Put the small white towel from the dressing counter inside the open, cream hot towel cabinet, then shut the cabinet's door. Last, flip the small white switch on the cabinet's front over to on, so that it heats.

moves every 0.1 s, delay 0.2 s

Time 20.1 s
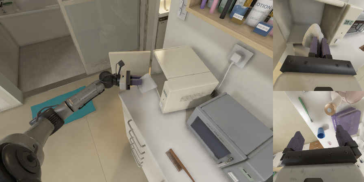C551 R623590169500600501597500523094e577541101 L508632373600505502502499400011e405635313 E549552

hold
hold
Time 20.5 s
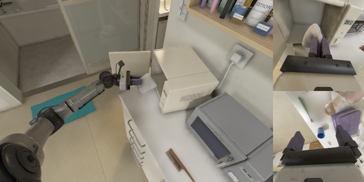C551 R623590169500600501597500523094e577541101 L508633373600504503503499400011e405635313 E549552

hold
hold
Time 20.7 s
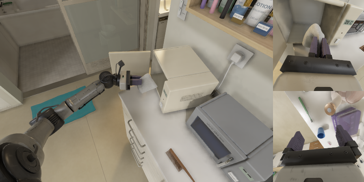C551 R623590169500600501597500523094e577541101 L508633373600504503503499400011e405635313 E549552

hold
L513500504501500499500
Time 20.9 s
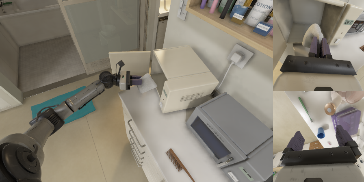C551 R623590169500600501597500523094e577541101 L508633373600504502503499400011e405635313 E549552

L527500509501499499500
L538499513500498499500
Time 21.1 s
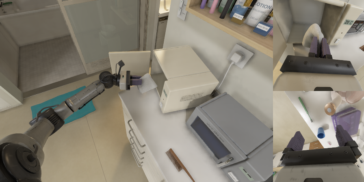C551 R623590169500600501597500523094e577541101 L508633373600504502503499400011e405635313 E549552

L540500514500497500500
L540501514501497500500
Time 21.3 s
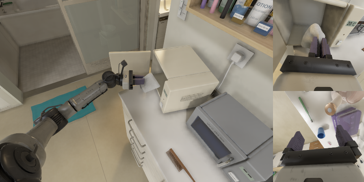C551 R622590169500600500597500523094e577541101 L513633375600504503503500400011e410636315 E549552

L539501513501497500500
L536501512500497500500
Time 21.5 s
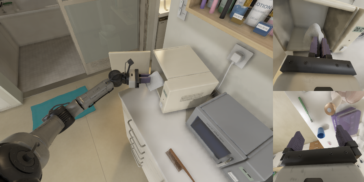C551 R622590169500600500597500523094e577541101 L522633378600503505505500400011e418637318 E549552

L533502511500496499500
L531504510500496499500
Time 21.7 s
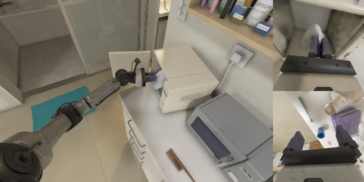C551 R623590169500600500597500523094e577541101 L530633381600503507507500400011e426637320 E549552

L530507508500497500500
L523510506500498500500
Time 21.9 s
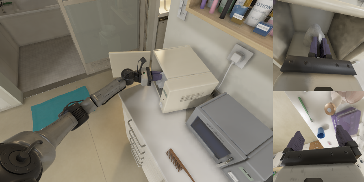C551 R622590169500600500597500523094e577541101 L537633383599503510510500400011e433637322 E549552

L514514504
L507518501500499500500
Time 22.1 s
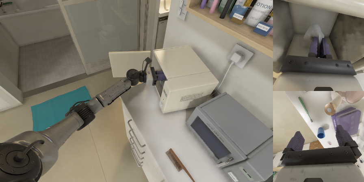C551 R623590169500600500597500523094e577541101 L544634385599502512512500401011e440637322 E549552

L503517501
L501511500
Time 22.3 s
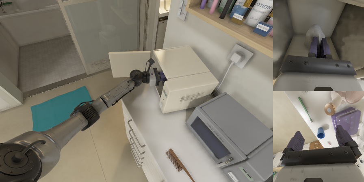C551 R623590169500600500597500523094e577541101 L547637386599502512512500401011e444637321 E549552

L500504501500499500500
hold
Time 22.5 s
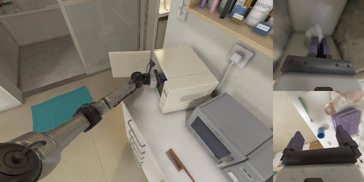C551 R623590169500600500597500523094e577541101 L548641386599502513513500401011e446638320 E549552

hold
hold
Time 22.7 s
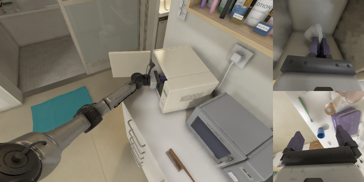C551 R622590169500600500597500523094e577541101 L548642386599502513513500401011e447638320 E549552

L500500500500500500534
hold
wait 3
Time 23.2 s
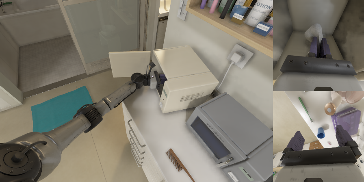C551 R623590169500600501597500523094e577541101 L548642386599502513513500401011e447638320 E549552

hold
hold
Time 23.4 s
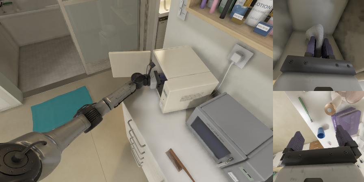C551 R623590169500600501597500523094e577541101 L548642386599502513513500401027e447638320 E549552

hold
L498499500500500500514
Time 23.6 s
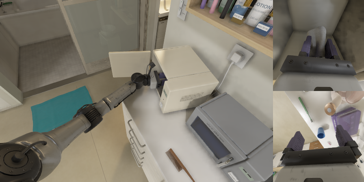C551 R623590169500600501597500523094e577541101 L548642386599502513513500401045e447638320 E549552

L491495498500499501500
L483491497
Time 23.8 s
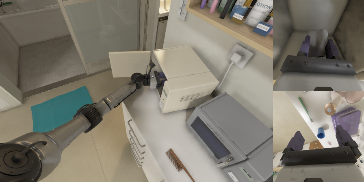C551 R623590169500600501597500523094e577541101 L548642386599502513513500401050e447638320 E549552

L477490496500500502500
L475489495500500503500
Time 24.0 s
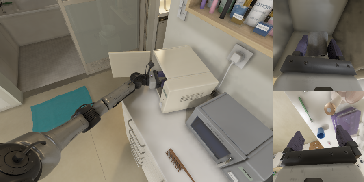C551 R623590169500600501597500523094e577541101 L546641385599503514514500401059e444638320 E549552

L471487494500500505500
L465485492499501508500
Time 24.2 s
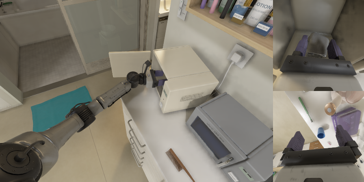C551 R623590169500600501597500523094e577541101 L541639385599504514514500401059e438638321 E549552

L461484492499501510500
L461483492499501510500
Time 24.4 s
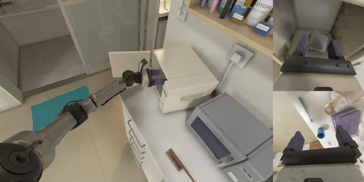C551 R623590169500600501597500523094e577541101 L534636383599509514514500401059e430636322 E549552

L468486493499501509500
L476490494499501507500
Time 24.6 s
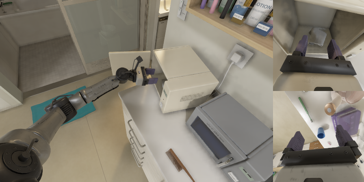C551 R622590169500600501597500523094e577541101 L526632381598516514514501401059e418630325 E549552

L487495497
hold
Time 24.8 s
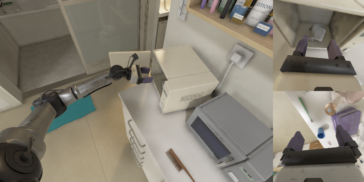C551 R622590169500600501597500523094e577541101 L519629380597523513513501401059e409623327 E549552

hold
hold
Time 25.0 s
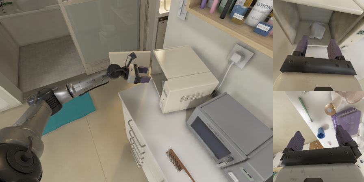C551 R622590169500600501597500523094e577541101 L517628379596524513513501401059e405619327 E549552

hold
hold
L490489504497500504460
